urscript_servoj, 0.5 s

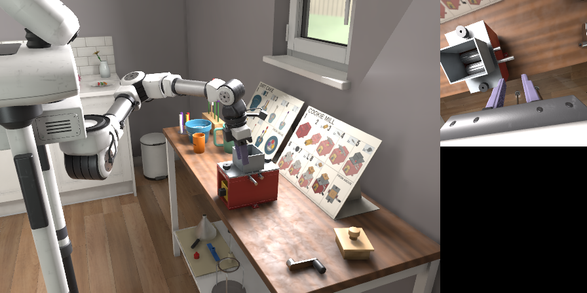R joints -62 107 78 117 78 86 -52, 698 4 215, 19 0 -98, -7 -100 -1, 34. Torso joints 674. Base. Camera 221 -988 716, 34 86 -39, 93 -38 -1
servoj([-1.0850, 1.8722, 1.3695, 2.0339, 1.3695, 1.5044, -0.9151])
rq_move(176)
set_torso([0.674])
set_base([0.000, 0.000, 0.0000])

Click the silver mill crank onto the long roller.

servoj([-0.8505, 1.8655, 1.5034, 2.1552, 1.6776, 1.3528, -1.3064])
rq_move(190)
